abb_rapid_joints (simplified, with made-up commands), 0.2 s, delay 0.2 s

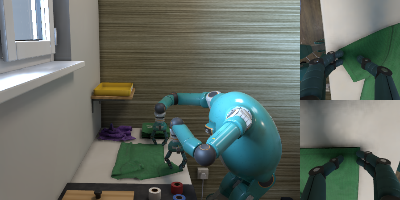R joints 90 64 -64 117 -96 90 73, 447 -165 24, 0 0 -100, -100 1 0, 30, tips 0 -24 146, 12 23 146, -12 23 147. L joints 71 65 -43 132 -100 101 77, 378 188 25, 0 -1 -100, 100 -2 0, 32, tips 0 25 145, 12 -24 147, -12 -24 146. Torso joints 398. Base. Camera 557 1648 702, -2 -98 -21, -100 2 1
T_ROB_R: MoveAbsJ [89.9,63.8,-63.6,116.7,-96.0,89.8,73.4], v10, fine, tool0;
T_ROB_R: g_MoveTo 30.2;
T_ROB_R: Set_thumb [0.0,-24.1,145.6];
T_ROB_R: Set_index [11.5,23.0,146.3];
T_ROB_R: Set_middle [-11.5,23.4,147.1];
T_ROB_L: MoveAbsJ [70.9,64.9,-43.4,131.9,-99.9,100.8,76.6], v10, fine, tool0;
T_ROB_L: g_MoveTo 32.0;
T_ROB_L: Set_thumb [0.0,25.2,145.1];
T_ROB_L: Set_index [11.5,-23.9,146.6];
T_ROB_L: Set_middle [-11.5,-23.9,146.3];
Set_torso [398.3];
Set_base [0.0,0.0,0.0];

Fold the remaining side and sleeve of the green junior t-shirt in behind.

T_ROB_R: MoveAbsJ [89.7,63.7,-63.7,116.7,-96.3,89.7,73.8], v10, fine, tool0;
T_ROB_R: g_MoveTo 30.5;
T_ROB_R: Set_thumb [0.0,-23.8,145.8];
T_ROB_R: Set_index [11.5,23.3,146.1];
T_ROB_R: Set_middle [-11.5,23.3,147.2];
T_ROB_L: MoveAbsJ [70.6,64.9,-43.6,132.0,-100.5,100.5,76.0], v10, fine, tool0;
T_ROB_L: g_MoveTo 32.3;
T_ROB_L: Set_thumb [0.0,25.7,145.1];
T_ROB_L: Set_index [11.5,-24.5,146.5];
T_ROB_L: Set_middle [-11.5,-23.3,146.3];
Set_base [0.2,0.1,0.0];
